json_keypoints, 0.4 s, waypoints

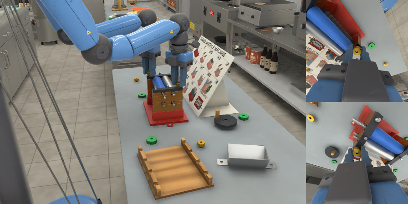R 557 -128 163, 1 1 -100, -46 89 0, 26. L 499 40 161, 0 0 -100, -46 89 0, 25. Base. Camera 64 -1124 600, 32 85 -42, 93 -37 -4
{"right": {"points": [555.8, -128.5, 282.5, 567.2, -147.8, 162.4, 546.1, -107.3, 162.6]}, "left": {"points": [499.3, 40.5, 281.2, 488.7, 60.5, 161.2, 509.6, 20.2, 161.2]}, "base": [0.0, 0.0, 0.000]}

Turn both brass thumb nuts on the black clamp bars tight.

{"right": {"points": [556.2, -129.7, 282.2, 566.2, -155.4, 162.1, 545.9, -103.6, 162.2]}, "left": {"points": [499.6, 40.8, 280.8, 489.1, 66.2, 160.8, 509.6, 14.7, 160.9]}}
